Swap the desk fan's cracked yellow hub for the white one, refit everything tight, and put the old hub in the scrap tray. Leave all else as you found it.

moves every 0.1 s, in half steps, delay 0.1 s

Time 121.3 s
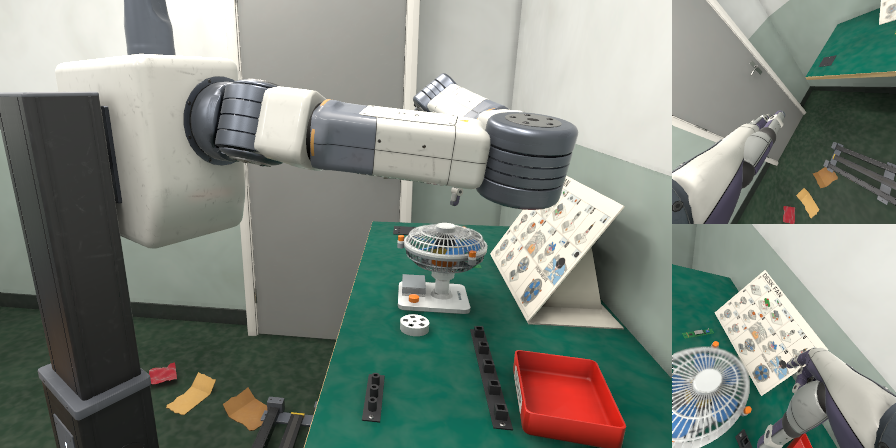C517 R572554474506600502593493536069t515489623i515603624m506543575r490540567l479539560e555522381 L391550583500600500434500425030t556396574i527357597m505347602r483355597l460378585e329556524

R498578499t500511499i500487488 L595512445501530498500
R497602497500502500500t500510494i501488485 L603514440503532499500
R499596497t500512487i501489488 L605514438503532499500
R498574499t500511484i501490494 L606514437501532496500
R498554499t501511488i501491499 L605514438499532496500
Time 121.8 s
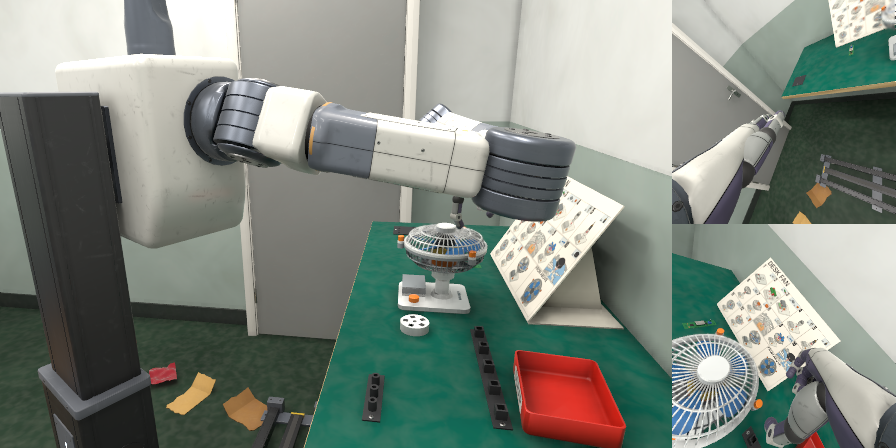C517 R572571473507600502593493535034t516511616i516576609m506543575r490540567l479539560e554528380 L416554569501600502417501444030t556396574i527357597m505347602r483355597l460378585e331550531

R500528500t501512494i501494500 L605514438499532496500
Rt501511498i501495500 L605514438501532496500e545470559
R500502500t501507499i500499499 L605514438501532496500e575512557
Rt500503498i501492497m500500498r500500498l500501499 L607514439501532496500
Rt500498500i500498500m500501500r500500499 L609516440499532496500
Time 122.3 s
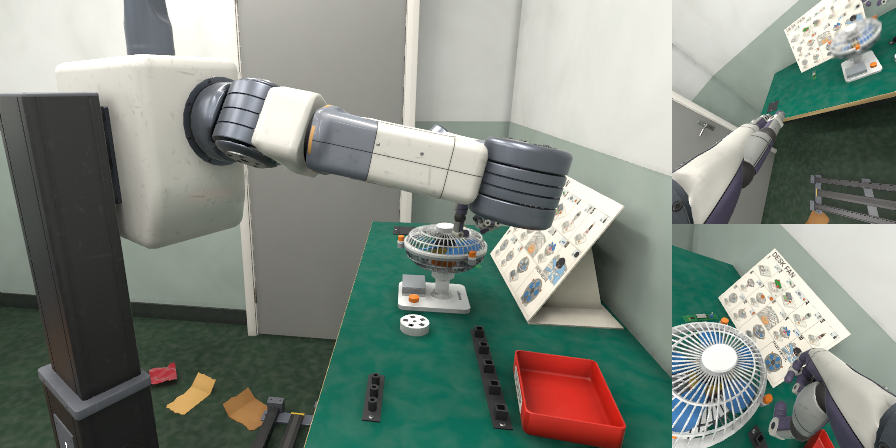C517 R571576473507600502593493535015t517525607i517567608m506543575r490540567l479539560e553529380 L437557556503600502407503464030t556396574i527357597m505347602r483355597l460378585e339545541

Rt500501500 L607518441499532496500
Rt500502500i500498500m500500501 L605520440499532497500
Rt501514495i502488494m500500498r500501498l500500498 L605520438501532498500
Rt501502500i500501500m500499500r500500501l500499501 L605524440501532496500
Rt500499501m500500501r500500501 L603528440501532496500
